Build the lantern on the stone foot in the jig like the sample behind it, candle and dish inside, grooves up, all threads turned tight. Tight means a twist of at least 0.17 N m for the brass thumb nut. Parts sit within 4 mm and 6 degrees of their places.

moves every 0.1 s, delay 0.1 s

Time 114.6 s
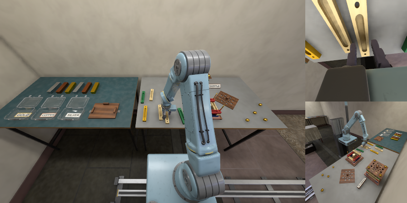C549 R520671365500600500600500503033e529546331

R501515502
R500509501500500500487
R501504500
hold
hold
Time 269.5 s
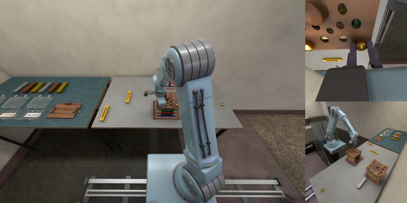C549 R508638366500600500498500400024e516531307

R505500497500558500500
R505500496500558500500e486502495
R504500495500558499500e485502495
R503500495500558499500
R502500494500557499500
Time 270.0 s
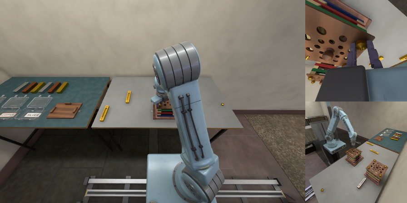C549 R511638365500600500410500456024e507532304

R501501494500550500500e474508492
R500501495500541500513e466513491
R500500497500526499500e471512493
R501500498e484507497
Re494503499
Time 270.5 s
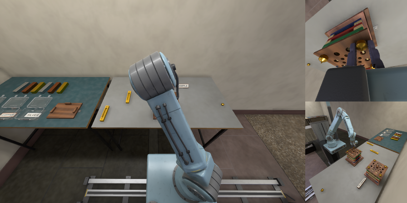C549 R511638362500600500404500528037e494537300

R501501500500500500500
hold
R501500500
hold
hold
R501499502500485500500
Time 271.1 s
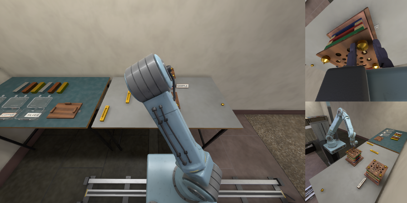C549 R512638362500600500404500528037e494537300

R503499503500469500500
R503499506500456500500
R499500507499447501500
R496500508499443501500
R495500507500442501500
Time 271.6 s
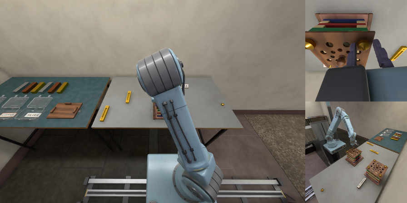C549 R512638365500600499415500447037e504534304

R494500505500442500500
R493500504500442500500
R492500503500442501500
R492500501500443501500
R492500499500442500500
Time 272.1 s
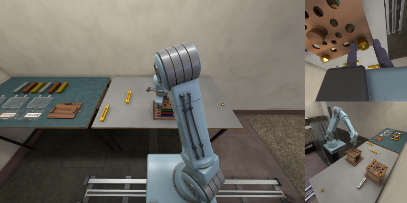C549 R508638367500600500507500400037e514532308

R492500497500442500500
R493500495500442501500
R494500494500443501500
R496500493500443500500
R497500492500442500500
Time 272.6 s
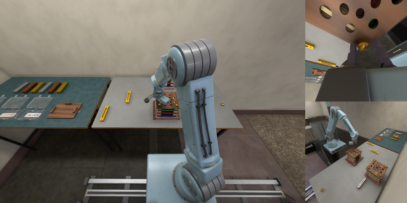C549 R505638365500600500587500451037e522530309

R499500492500443500500
R501500492500443500500
R503500491500442500500
R504500492500442501500
R506500494500442501500
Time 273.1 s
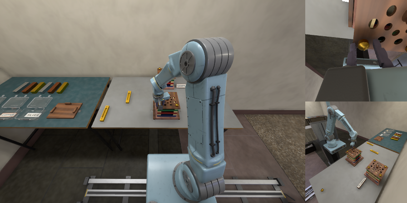C549 R505638361500600501584500555037e531529309

R507500496500443500500
R508499497500443500500
R508500498500445500500
R508501500500445501500
R507500502500445501500
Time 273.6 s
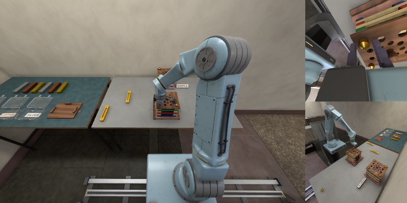C549 R509638359500600500493500600037e541529311

R507500504500446500500
R507500505500445500500
R505500506500445500500
R504500507500444501500
R501501507500449501500
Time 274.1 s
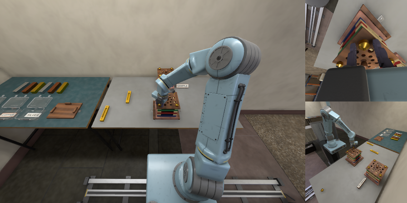C549 R512638362500600500406500535037e552532316

R499501506500459500478
R497501504500473500500
R497500502500488500500
hold
hold
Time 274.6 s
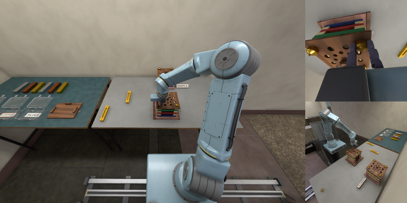C549 R512638363500600500400500493024e555535319

R500500498500515500500
R500501497500531500500
R499501496499543500500
R498501495499551499500
R497501496500555499500
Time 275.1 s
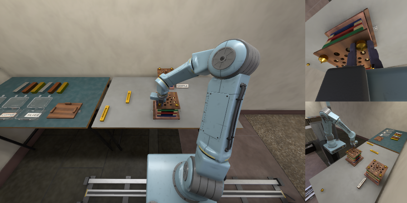C549 R511638362499600500409500541024e550532316

R496500496500556499500
R496500497500556499500
R495500498500555499500
R495500499500556499500
R495500500500557499500
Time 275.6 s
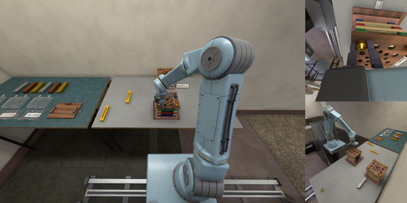C549 R509638360500600500490500599024e539529312

R495500501500558499500
R496500502499559500500
R496500503500558500500
R497500504500558499500
R498500504499559499500
